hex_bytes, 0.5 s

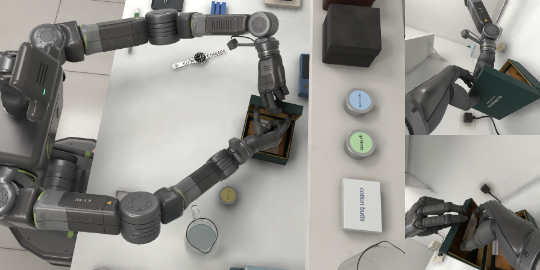R 223 1238 596, 26 3 97, 97 0 -26, 56, tips 15 -3 125, 15 93 126, 6 44 67, -9 40 60, -21 40 54. L 227 1202 604, 46 81 -37, 26 27 93, 25, tips 15 -30 123, 24 -70 125, 6 -70 125, -10 -43 56, -22 -42 51. Camera 2124, 1 92 39, 100 -1 0

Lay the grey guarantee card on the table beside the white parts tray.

8137FB7DB8017D87F193480080080080080080080080E7D47F58157D77FC8117DA800800800800800800E45800800800800800800800800800800800800800800800
